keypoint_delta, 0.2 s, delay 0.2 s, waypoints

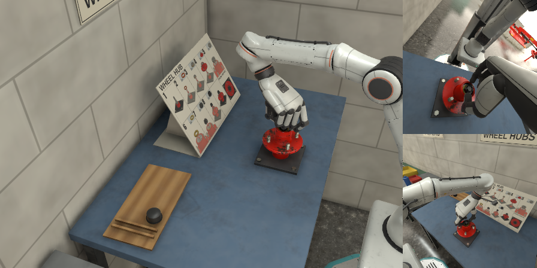R 247 882 1087, -1 100 -1, 72 0 -69, 21, tips 23 36 155, 25 94 156, 9 63 95, -14 57 83, -31 56 76. Base. Camera 1015, -2 64 77, 100 3 0

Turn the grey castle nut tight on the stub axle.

R501501499497500471511499532t501502499i500500501m500499510r500500507l501499507 B500500500
